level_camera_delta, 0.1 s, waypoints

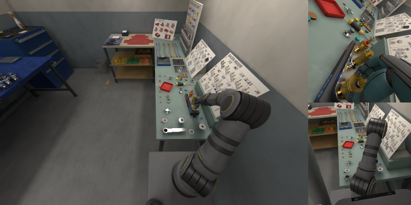R 329 631 498, 0 100 -1, 21 1 98, 31, tips 12 17 104, 20 60 105, 5 61 105. Base. Head 0 50. Camera 1517, 0 77 64, 100 0 0

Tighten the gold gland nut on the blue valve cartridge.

R500500498500565500486t503522495i498489497m500487496 B500500500 E499501
